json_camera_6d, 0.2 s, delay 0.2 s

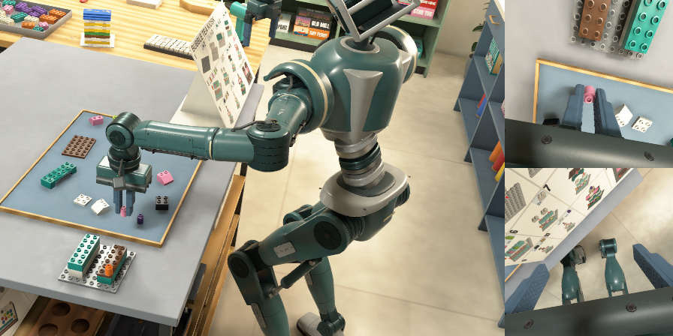R 22 -402 1877, -13 82 56, 66 -35 66, 110. L -289 92 1374, -12 81 57, -98 -20 8, 14. Base. Camera 979, 13 -81 -57
{"right": {"position": [0.022, -0.402, 1.877], "rotation": [-0.736, -0.461, 0.495, 0.664, -0.351, 0.660], "gripper": 0.110}, "left": {"position": [-0.289, 0.092, 1.374], "rotation": [-0.181, 0.545, -0.818, -0.976, -0.203, 0.080], "gripper": 0.014}, "base": [0.000, 0.000, 0.000]}

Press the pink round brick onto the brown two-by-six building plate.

{"right": {"position": [0.022, -0.403, 1.877], "rotation": [-0.736, -0.461, 0.495, 0.664, -0.352, 0.660], "gripper": 0.110}, "left": {"position": [-0.290, 0.157, 1.309], "rotation": [-0.180, 0.540, -0.822, -0.976, -0.203, 0.080], "gripper": 0.006}, "base": [0.000, 0.000, 0.000]}
